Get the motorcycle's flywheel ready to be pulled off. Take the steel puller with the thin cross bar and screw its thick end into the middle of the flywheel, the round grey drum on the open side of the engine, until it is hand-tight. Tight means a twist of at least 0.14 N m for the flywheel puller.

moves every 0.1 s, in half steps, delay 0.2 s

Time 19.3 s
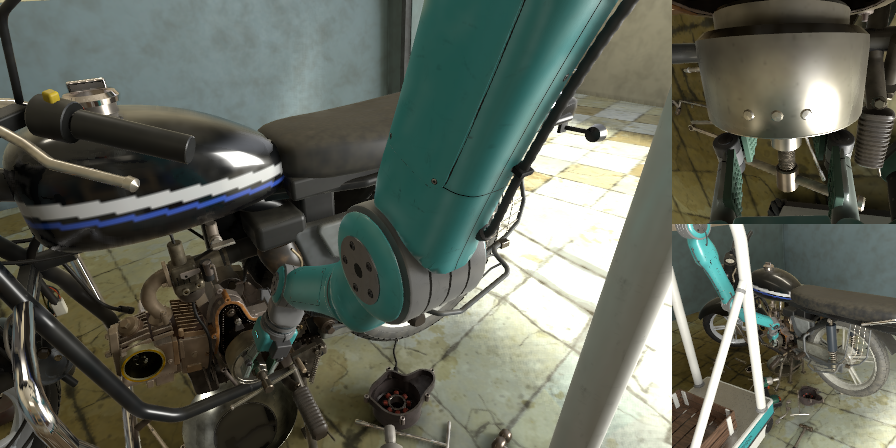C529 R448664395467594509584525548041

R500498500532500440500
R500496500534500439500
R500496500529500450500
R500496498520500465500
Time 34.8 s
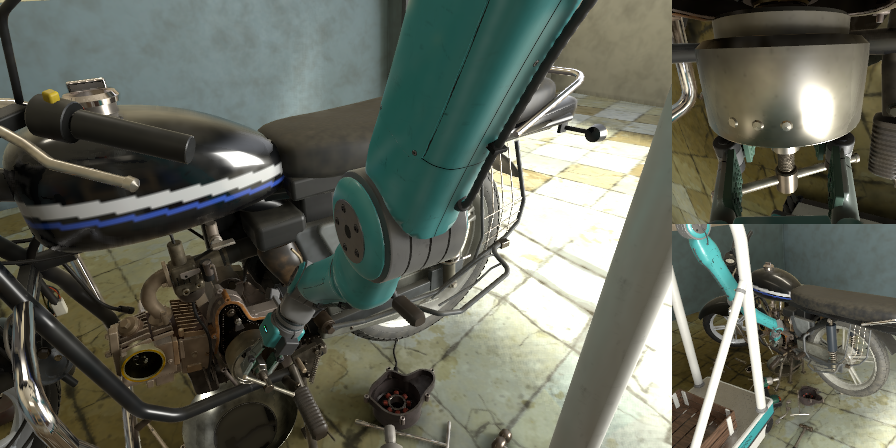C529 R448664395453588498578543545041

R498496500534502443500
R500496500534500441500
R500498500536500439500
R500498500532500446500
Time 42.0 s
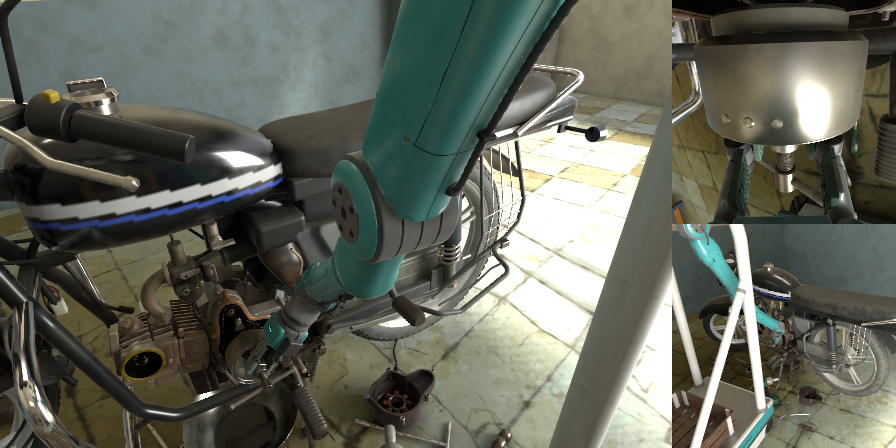C529 R448664395440579491570558541029

R502496500500500500512
hold
R502496502502500496500
R502496500507500487500
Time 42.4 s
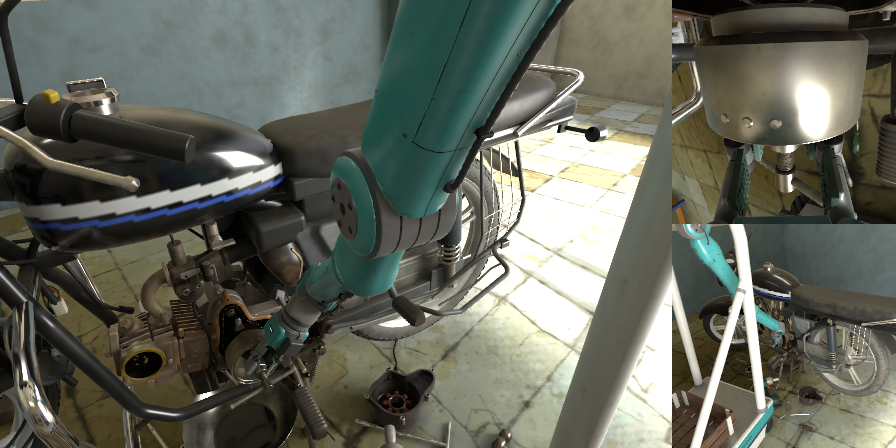C529 R448664395440579491570558541029

R502496500516500471500
R500498498525500456500
R498498498531500450500
R500498498532502448500
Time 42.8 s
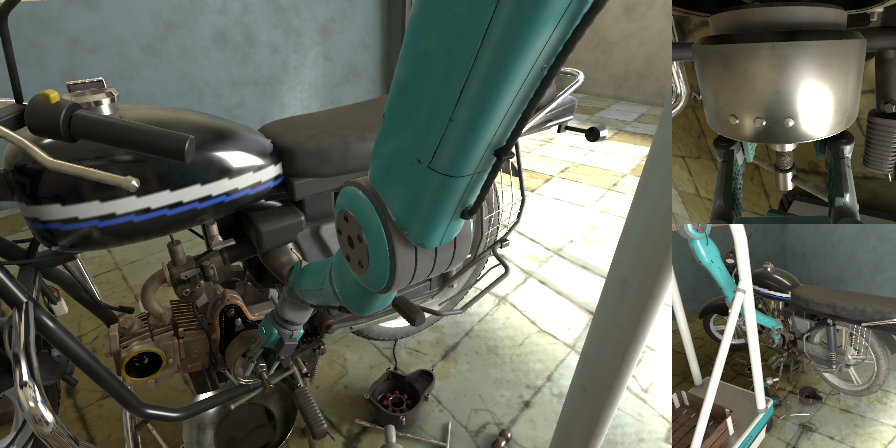C529 R448664395457590500580538546041

R500496500534502445500
R500498500534500441500
R498498500536500439500
R498496500530500448500
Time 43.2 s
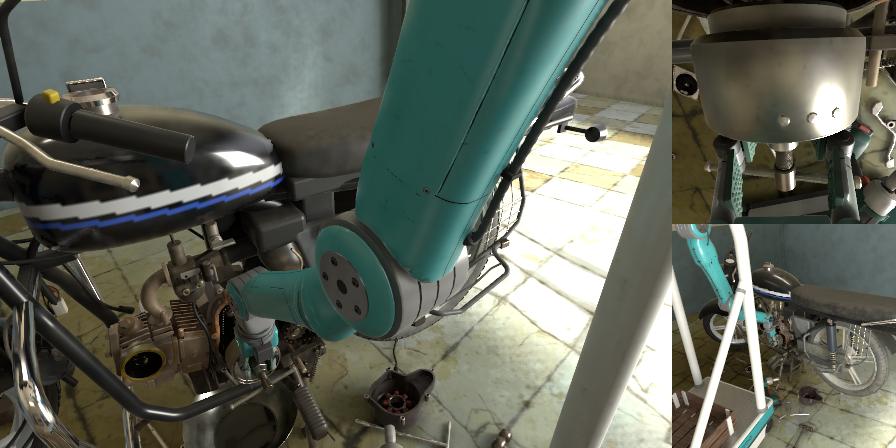C529 R448664395498597524586490549041

R500494500521500462500
R502496500513500479500
hold
R502496498500500498500
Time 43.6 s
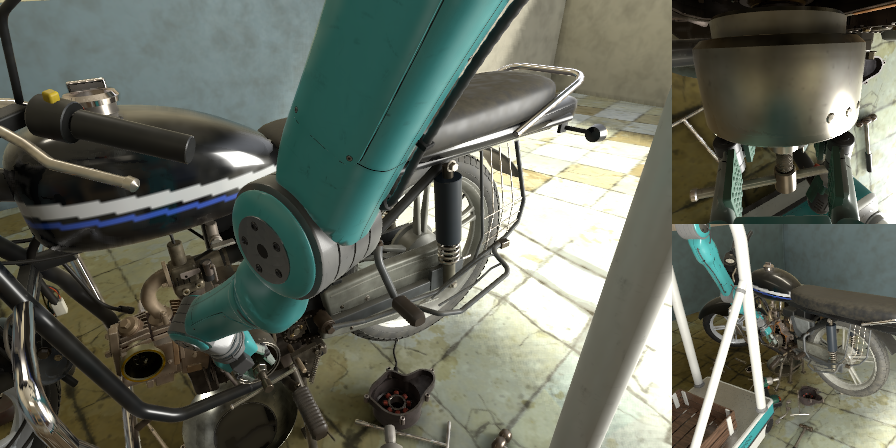C529 R448664395525588541578457545041

hold
R502498500500500500460
R502498500
hold
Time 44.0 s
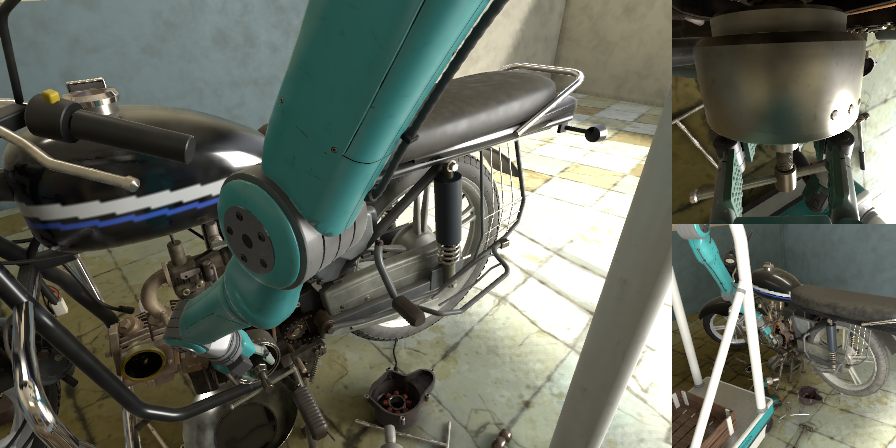C529 R448664395525588541578456545041

hold
R500496500498500502500
R502496500496500506500
R502496500493500511500
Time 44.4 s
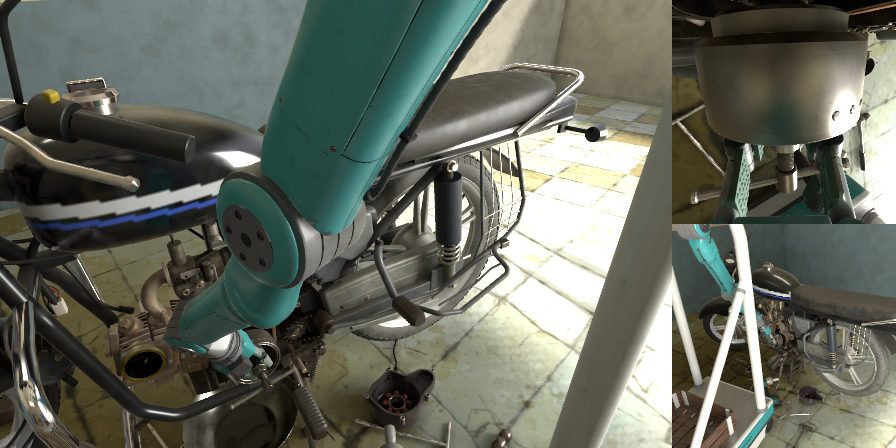C529 R448664395525588541578457545029

R504498500484500525500
R504498500473500544500
R504498500470500554500
R504498500470500556500
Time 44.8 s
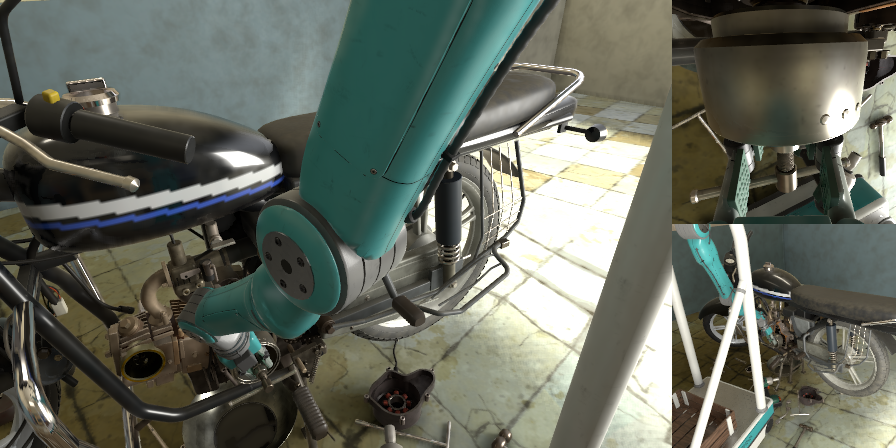C529 R448664395506596529585479549029

R504498500470502554500
R504498500470502554500
R504498500468500554500
R504498500471502548500
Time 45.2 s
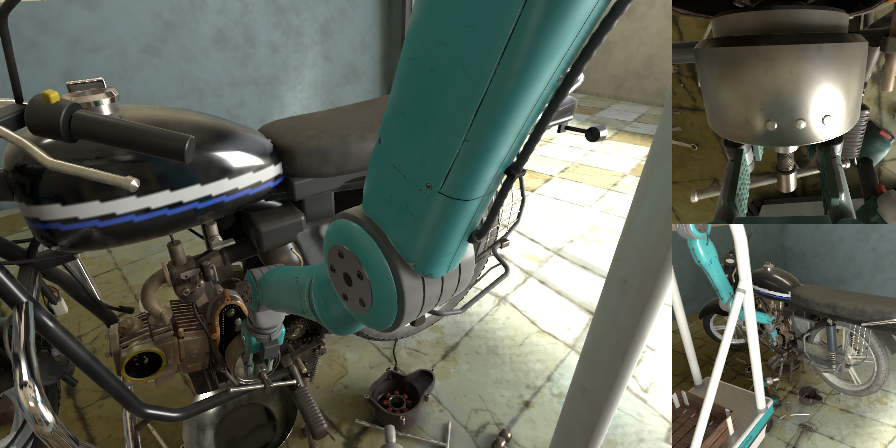C529 R448664395465594506583528548029

R502498500478502536500
R502496500488502523500
hold
R502496500498500502500
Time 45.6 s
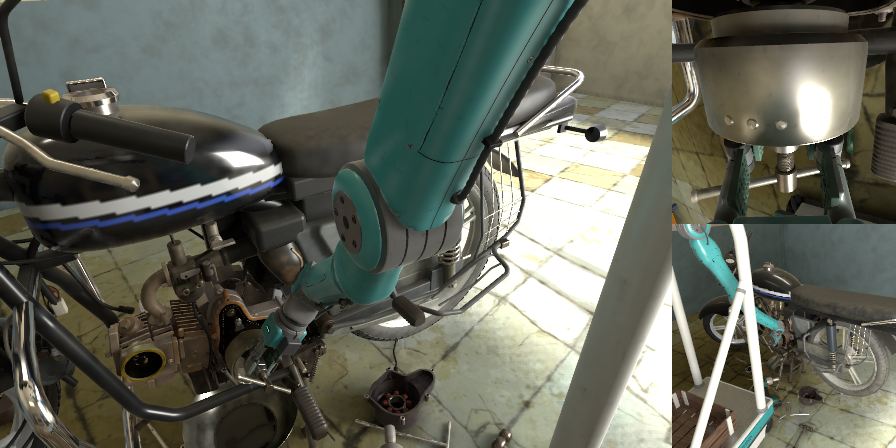C529 R448664395440580492571557541029

hold
hold
R500498500500500500500
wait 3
R502496500500500500512
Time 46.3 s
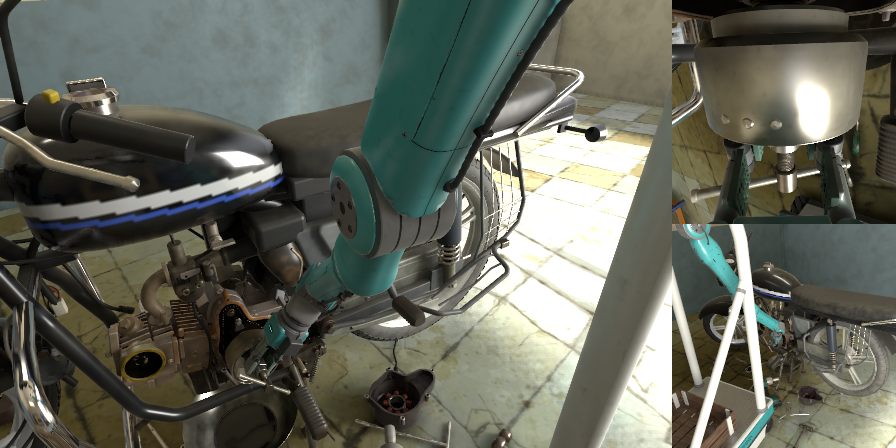C529 R448664395440579491570558541029

hold
R502496500502500496500
R502496500507500487500
R502498498516500473500
R500498498525500458500
R500496498531500450500
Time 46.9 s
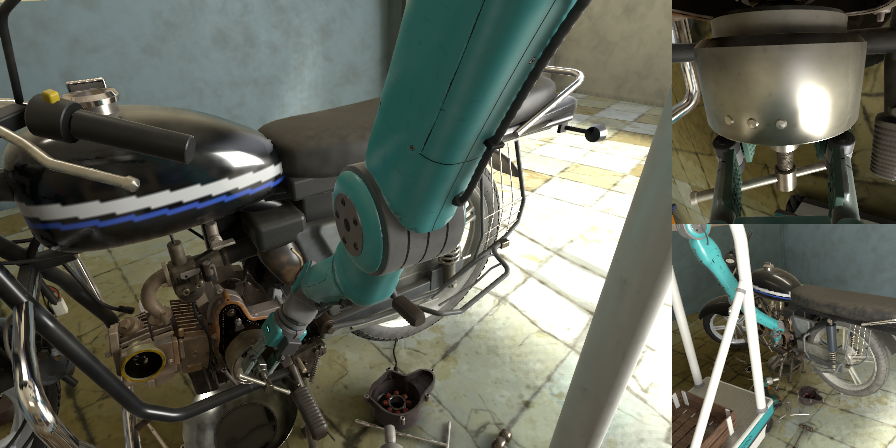C529 R448664395449586496576547544041

R500496498532502446500
R500498498532502444500
R498498500534500441500
R498498502536500439500
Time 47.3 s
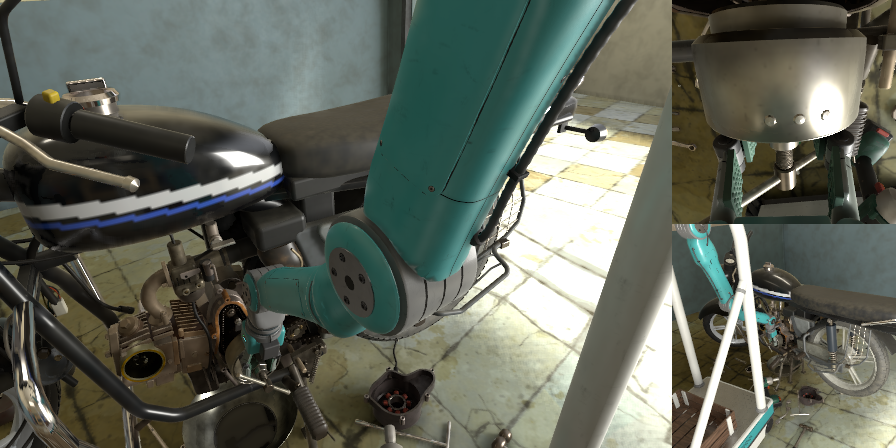C529 R448664395487598518587502550041

R500496500530500448500
R500496500523500462500
R502496500513500479500
R502494498503500492500
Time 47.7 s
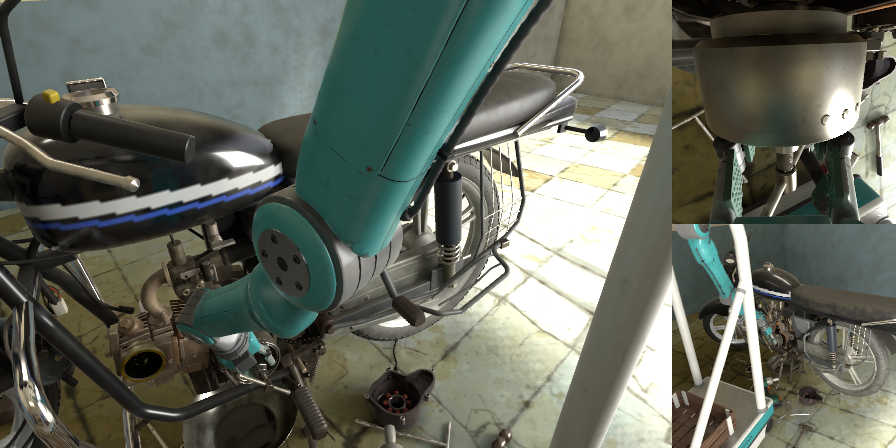C529 R448664395523589540579460545041

hold
hold
R502498500500500500460
hold
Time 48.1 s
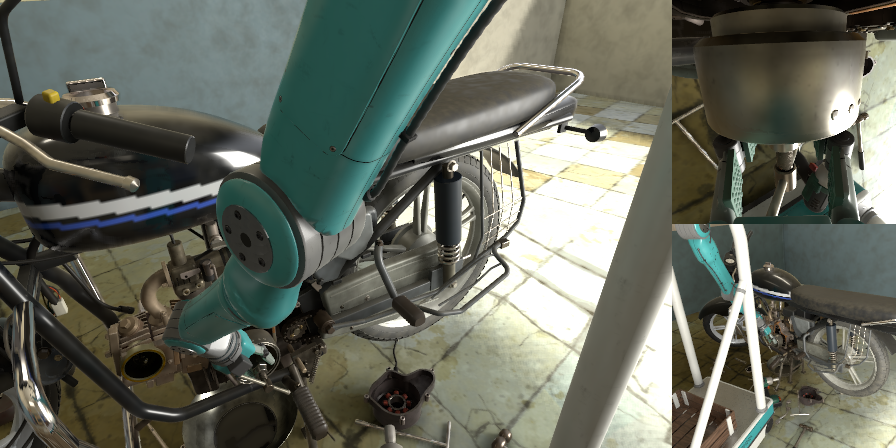C529 R448663395526587541578456545041

R502498500498500502500
hold
R502498498496502506500
R500496500491500517500
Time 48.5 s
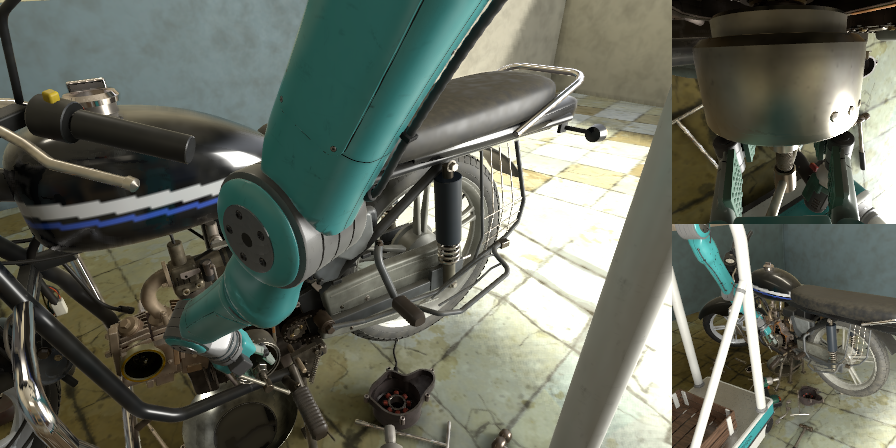C529 R448664395525588540578457545034

R502496500480500533500
R504496500473500548500
R504496500470500554500
R504496500468500556500
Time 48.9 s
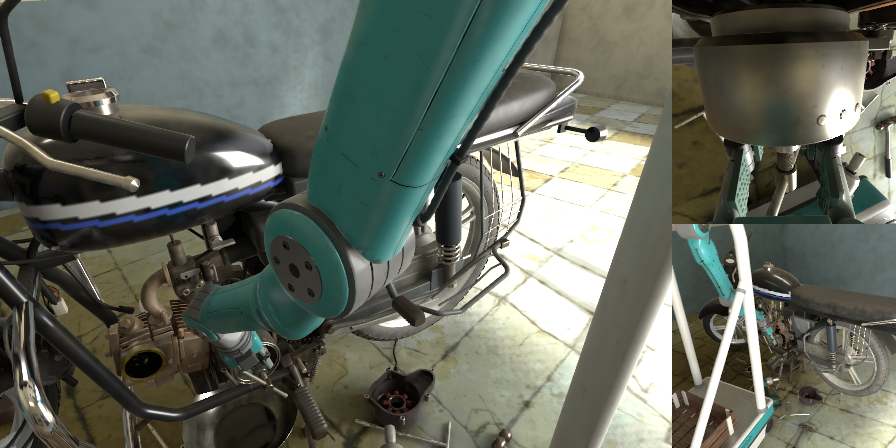C529 R448664395503596527585483549029

R504496500468502554500
R504496500470502554500
R502496500470502554500
R502496500475502546500
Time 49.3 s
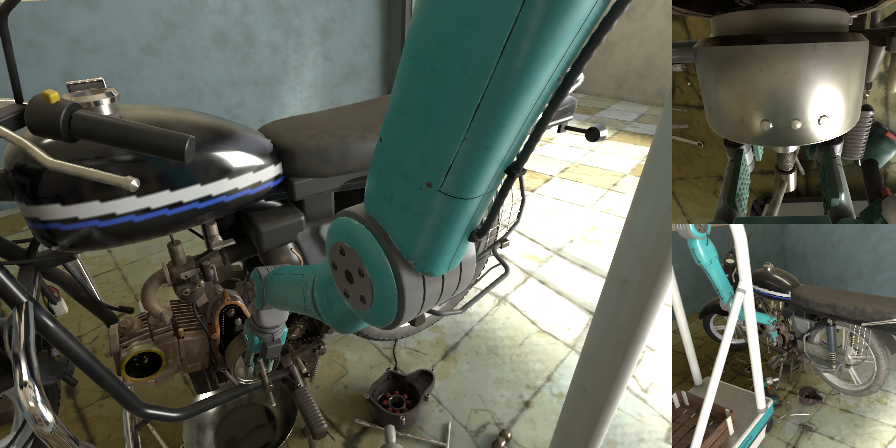C529 R448664395462592504582532548029

R502496502482502531500
R502494502489500519500
hold
hold
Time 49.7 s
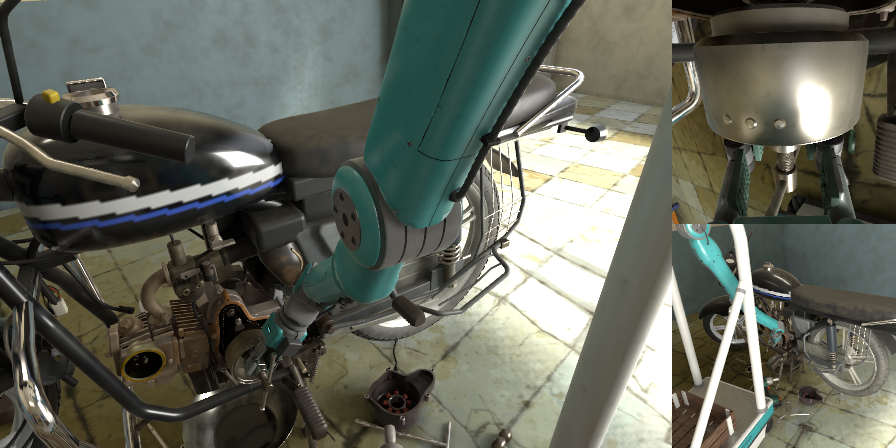C529 R448664395440579491570558541029

R500496498500500500500
hold
R502496500
hold
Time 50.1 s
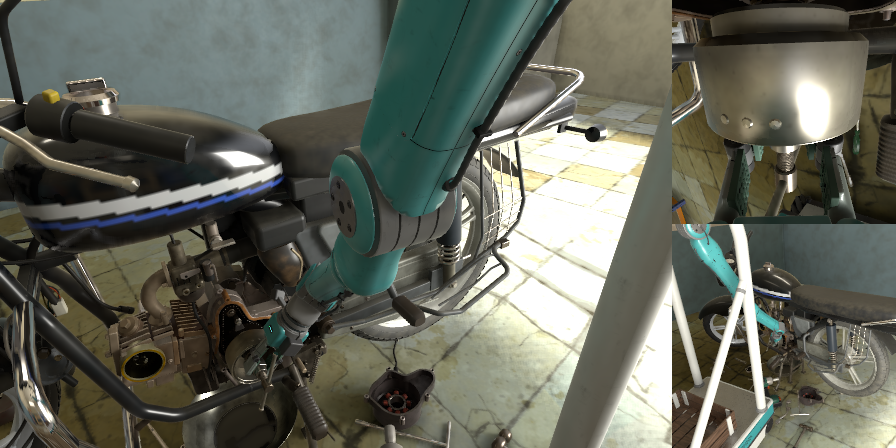C529 R448664395439579491570558541029

hold
R502496500500500500512
R502496502
R502496502504500496500
R502496500507500487500
R502496500516500471500
R502498498525500456500
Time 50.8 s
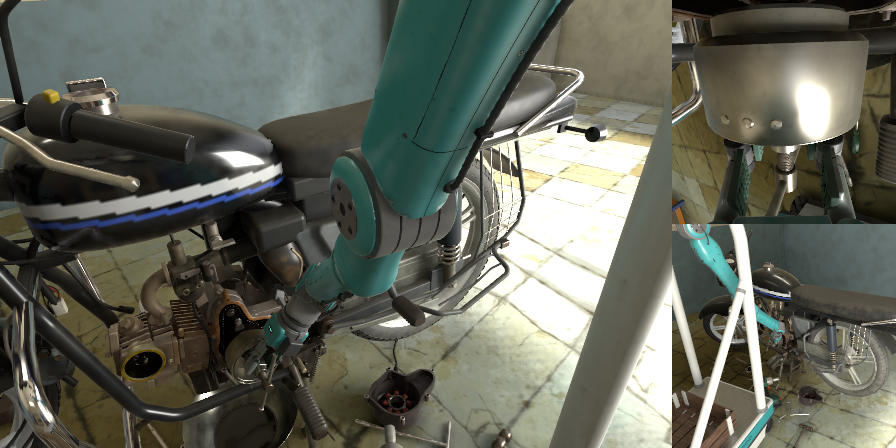C529 R448664395442581492572556542030

R500496498531500450500
R498496498532500448500
R498498498534500445500
R500498500536500441500
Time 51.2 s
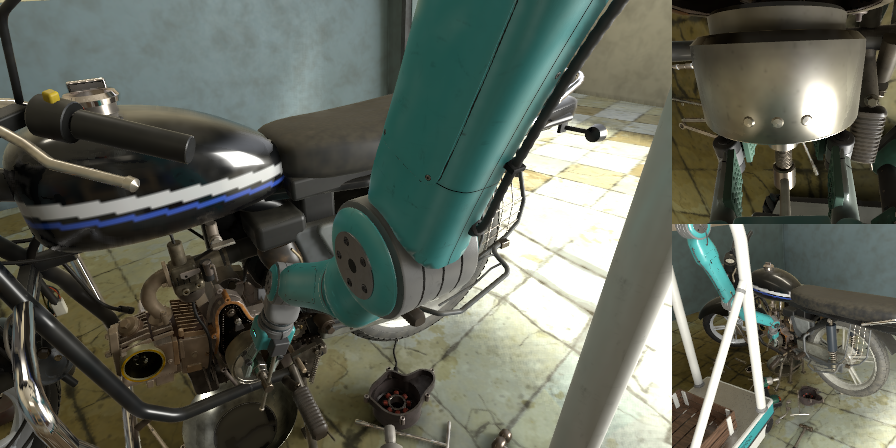C529 R448663395472595509585521549041

R500498502536502439500
R500496500530502448500
R498494498521500462500
R500496498513500479500
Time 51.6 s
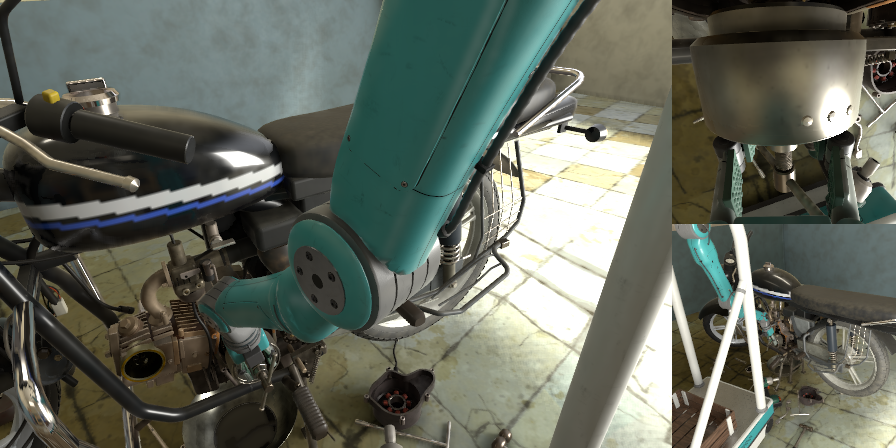C529 R448664395514593534583471547041

hold
R504496498500500498500
hold
R502498500
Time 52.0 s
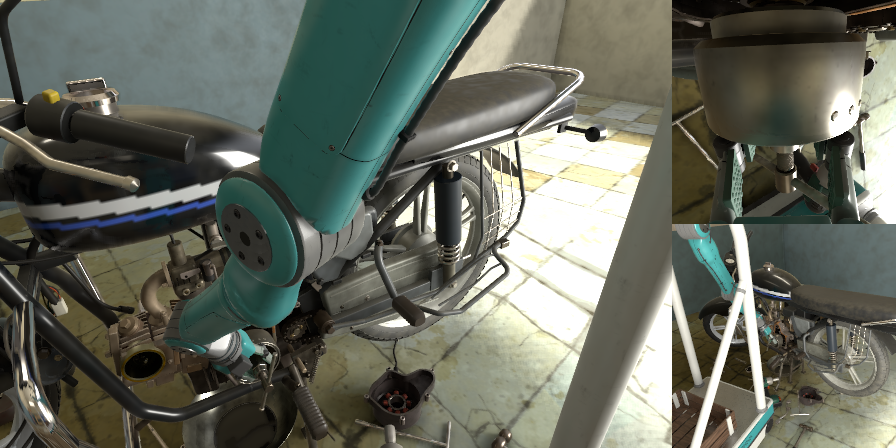C529 R448663395526587541578456544041

hold
hold
R502498498
hold
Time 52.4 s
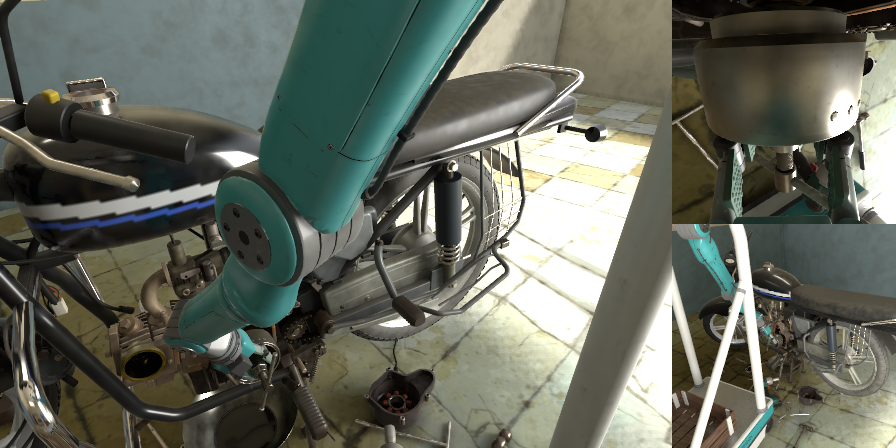C529 R448663395526587541578456545041

R500496500500500500460
hold
hold
R502498498500500502500
R502498498498500504500
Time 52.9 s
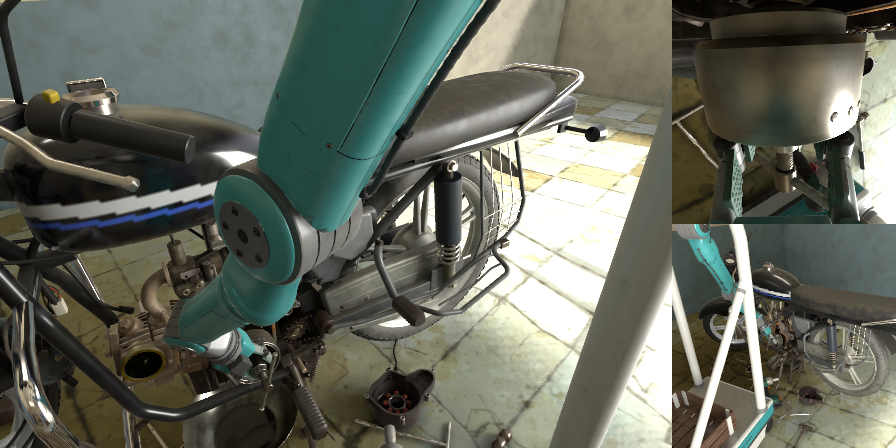C529 R448663395526587541578456545041

R502498500495500508500
R502498500489500517500
R504498500478500536500
R504498500471500550500
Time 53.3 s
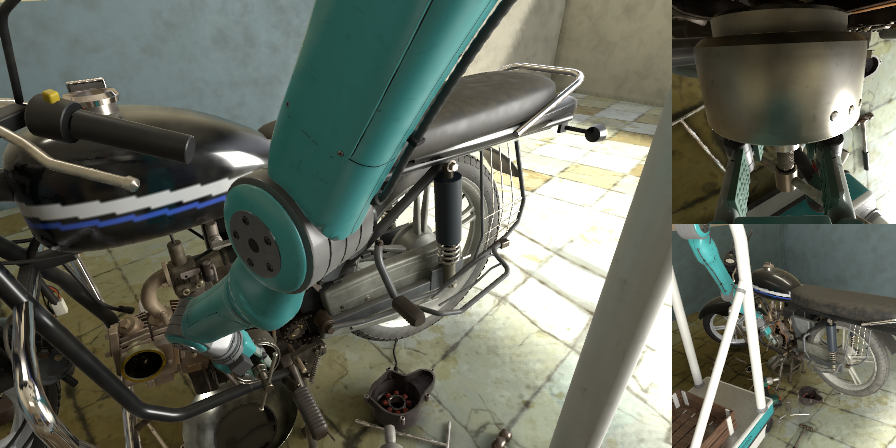C529 R448664395522590538580461546029

R504498500468500554500
R504498500468500556500
R504498500470502556500
R504498500470502554500
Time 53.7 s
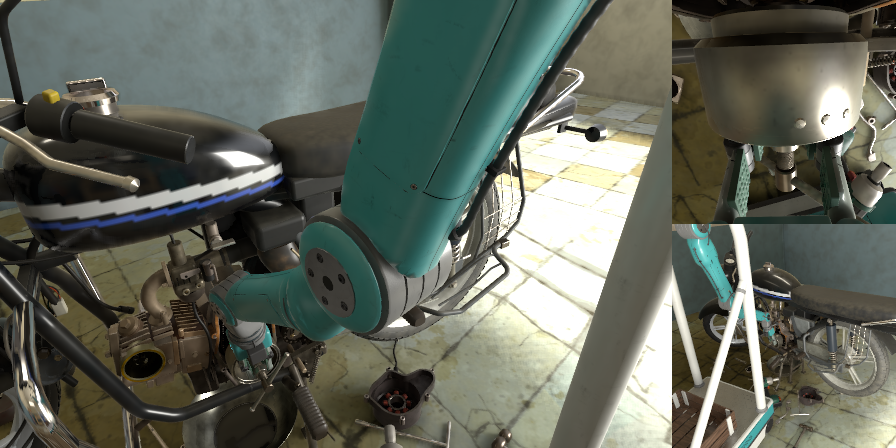C529 R448664395486598517586504550029

R502498500470500552500
R502498500475500542500
R502498500484502529500
R502496500491502515500
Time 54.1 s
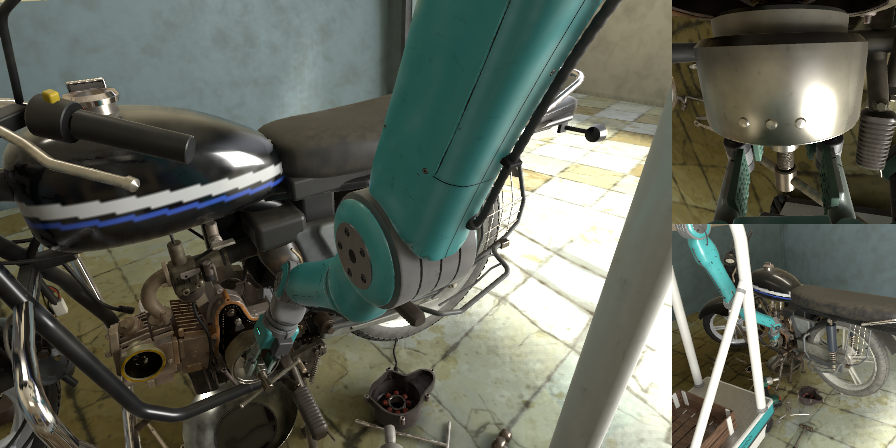C529 R448664395447585495575549544029

hold
R502496500498500502500
hold
hold
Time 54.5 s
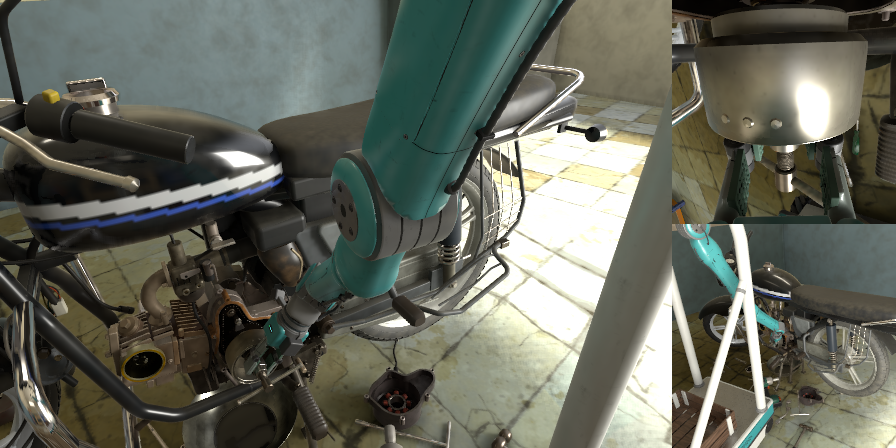C529 R448664395440579492570558541029

R500496500500500500500
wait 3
R502496500500500500512
hold
R502496500504500496500
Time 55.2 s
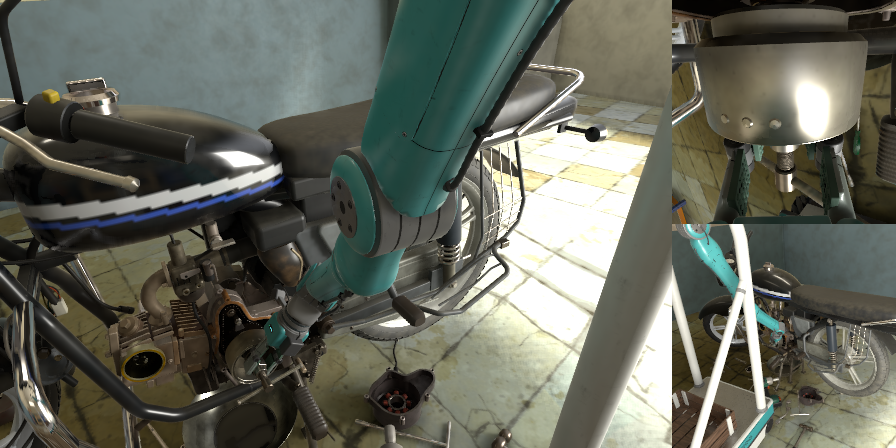C529 R448664395439579491570559541029

R502496500507500487500
R502498496516500471500
R500498498525500456500
R500498498529500450500
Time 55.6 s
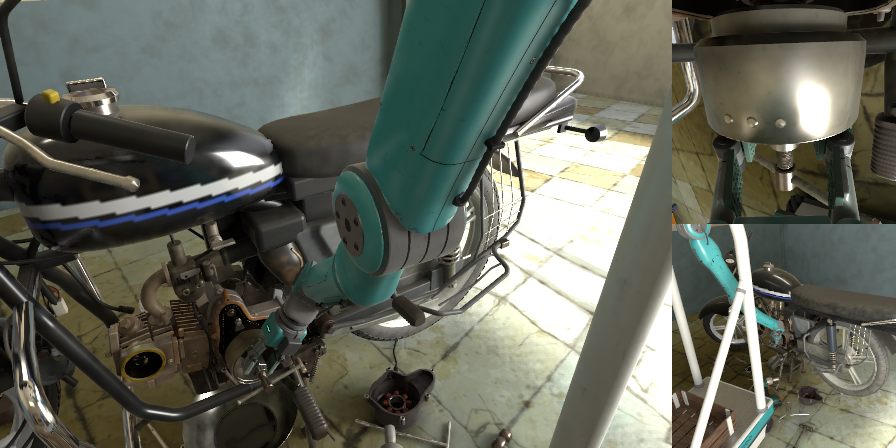C529 R448664395449586496576547544041

R498498500532500448500
R500498498534500445500
R500498500534502441500
R498498500536502439500
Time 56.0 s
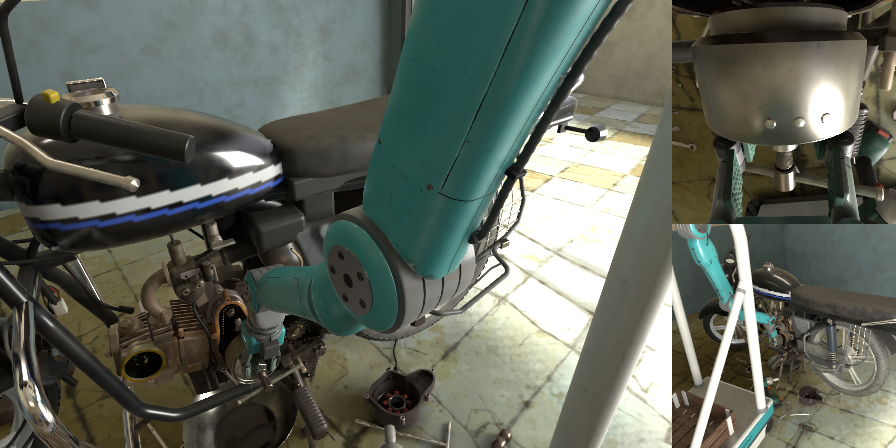C529 R448664395486597518586503550041

R498496500530500448500
R500494500521500462500
R502494500513500479500
hold
